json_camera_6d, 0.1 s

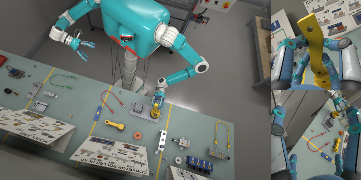R -311 -259 936, 79 41 45, -22 89 -41, 126, tips 0 -73 123, 72 0 123, 0 72 123, -72 0 123. L 150 125 980, -31 84 -44, -87 -44 -23, 30, tips 0 22 122, 21 0 123, 0 -21 122, -22 0 122. Base. Camera 1080, 9 -43 -90
{"right": {"position": [-0.311, -0.259, 0.936], "rotation": [0.567, -0.226, -0.792, -0.219, 0.886, -0.409], "gripper": 0.126, "thumb": [0.000, -0.073, 0.123], "index": [0.072, 0.000, 0.123], "middle": [0.000, 0.072, 0.123], "ring": [-0.072, 0.000, 0.123]}, "left": {"position": [0.150, 0.125, 0.980], "rotation": [0.387, -0.317, -0.866, -0.870, -0.437, -0.229], "gripper": 0.030, "thumb": [0.000, 0.022, 0.122], "index": [0.021, 0.000, 0.123], "middle": [0.000, -0.021, 0.122], "ring": [-0.022, 0.000, 0.122]}, "base": [0.000, 0.000, 0.000]}

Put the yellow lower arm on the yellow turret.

{"right": {"position": [-0.311, -0.259, 0.936], "rotation": [0.568, -0.226, -0.792, -0.219, 0.886, -0.410], "gripper": 0.126, "thumb": [0.000, -0.073, 0.123], "index": [0.072, 0.000, 0.123], "middle": [0.000, 0.072, 0.123], "ring": [-0.072, 0.000, 0.123]}, "left": {"position": [0.150, 0.128, 0.987], "rotation": [0.387, -0.316, -0.866, -0.870, -0.436, -0.229], "gripper": 0.015, "thumb": [0.000, 0.001, 0.111], "index": [-0.009, 0.000, 0.103], "middle": [0.000, 0.009, 0.105], "ring": [0.007, 0.000, 0.105]}, "base": [0.000, 0.000, 0.000]}
